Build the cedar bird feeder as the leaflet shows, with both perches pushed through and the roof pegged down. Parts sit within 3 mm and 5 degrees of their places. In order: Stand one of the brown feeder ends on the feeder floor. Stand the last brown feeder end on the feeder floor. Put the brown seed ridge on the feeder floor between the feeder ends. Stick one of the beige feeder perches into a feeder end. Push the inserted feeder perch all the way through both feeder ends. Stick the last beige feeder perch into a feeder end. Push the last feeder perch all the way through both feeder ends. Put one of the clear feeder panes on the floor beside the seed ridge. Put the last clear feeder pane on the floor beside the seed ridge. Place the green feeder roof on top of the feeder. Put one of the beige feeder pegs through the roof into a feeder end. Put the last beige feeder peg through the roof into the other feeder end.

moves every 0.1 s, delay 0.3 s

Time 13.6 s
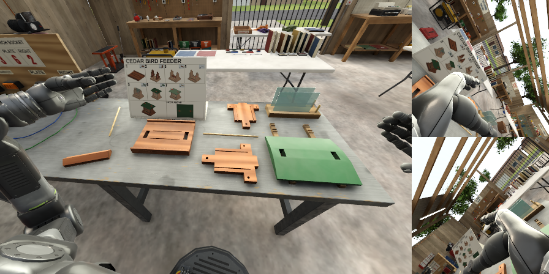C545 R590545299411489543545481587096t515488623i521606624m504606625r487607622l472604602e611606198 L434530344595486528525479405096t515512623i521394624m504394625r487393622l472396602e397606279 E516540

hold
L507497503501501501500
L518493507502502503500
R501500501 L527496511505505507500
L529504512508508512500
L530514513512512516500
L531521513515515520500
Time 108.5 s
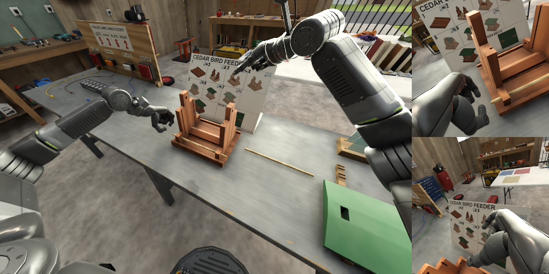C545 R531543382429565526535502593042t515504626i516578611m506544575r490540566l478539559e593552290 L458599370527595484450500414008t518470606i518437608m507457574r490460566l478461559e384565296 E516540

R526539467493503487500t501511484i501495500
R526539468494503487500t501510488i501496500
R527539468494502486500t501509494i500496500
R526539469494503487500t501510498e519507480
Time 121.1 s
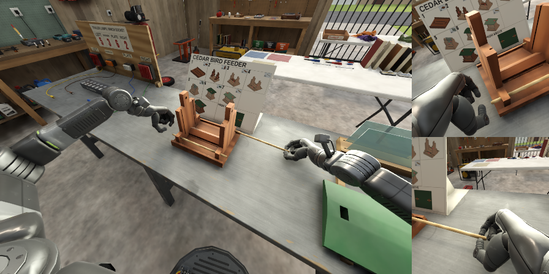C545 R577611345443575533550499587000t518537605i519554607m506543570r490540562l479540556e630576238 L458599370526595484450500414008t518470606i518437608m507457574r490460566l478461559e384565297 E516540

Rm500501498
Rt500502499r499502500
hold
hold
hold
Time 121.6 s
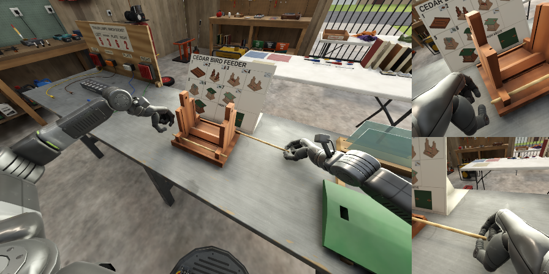C545 R577611345443575533550499587000t518536606i519554608m506544566r490541558l479541553e630576238 L458599370526595484450500414008t518470606i518437608m507457574r490460566l478461559e384565297 E516540

R497494501499500499500
R493490504498500497500
R487490508498500496500
R482494510
R478496512499500499500
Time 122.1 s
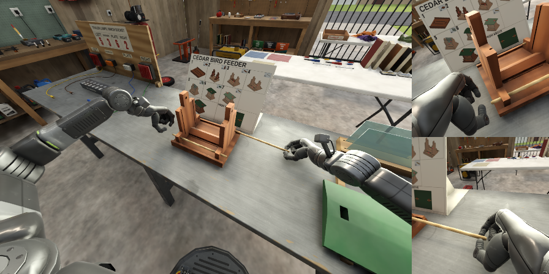C545 R576611345443575533550500587000t518536606i519554608m506544565r490542559l479541553e630576238 L458599370526595484450500414008t518470606i518437608m507457574r490460566l478461559e384565297 E516540

R476497513
R474498513
R474499513
R474499514e485505524
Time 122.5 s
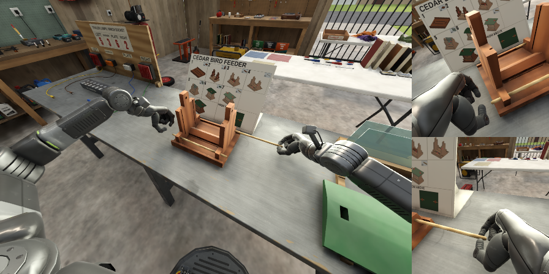C545 R570608349446578531549500587000t518536606i519554608m506544565r490542559l479541553e627578246 L458599370526595484450500414008t518470606i518437608m507457574r490460566l478461559e384565297 E516540

R474499514
R474499514
R475499513
R474499513
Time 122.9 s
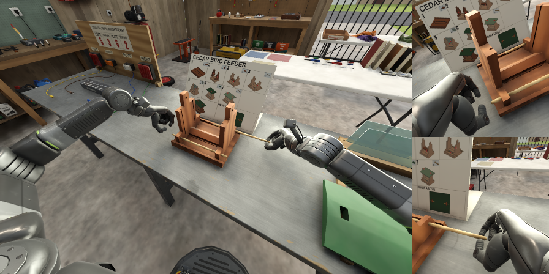C545 R560608354446578531550500587000t518536606i519554608m506544565r490542559l479541553e621581256 L458599370526595484450500414008t518470606i518437608m507457574r490460566l478461559e384565297 E516540

R476499512
R485499508
hold
hold
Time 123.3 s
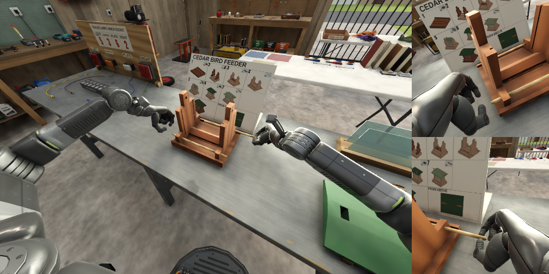C545 R548608361446578531550500587000t518536606i519554608m506544565r490542559l479541553e613583265 L458599370526595484450500414008t518470606i518437608m507457574r490460566l478461559e384565296 E516540

hold
hold
hold
R500499498501500500500
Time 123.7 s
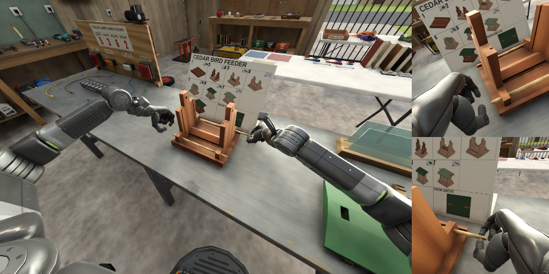C545 R544608363446578531550500587000t518536606i519554608m506544565r490542559l479541553e610584268 L458599370527595484450500414008t518470606i518437608m507457574r490460566l478461559e384565296 E516540

R500500498501501501500
hold
hold
hold
R498499500
